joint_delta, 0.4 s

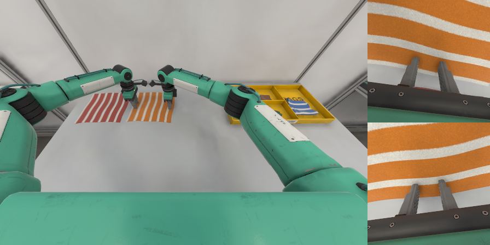R joints 78 -3 -85 53 77 -87 -33, 691 86 814, 0 0 -100, 100 -3 0, 35. L joints 84 41 -95 76 88 -79 -55, 697 303 815, 1 -1 -100, -100 1 -1, 35. Torso joints 572. Base. Head 0 52. Camera 132 2 1356, 61 0 -79, 0 -100 0

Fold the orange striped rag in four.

R497499499497498502498500 L498498499497497501500500 B500500500 E500500
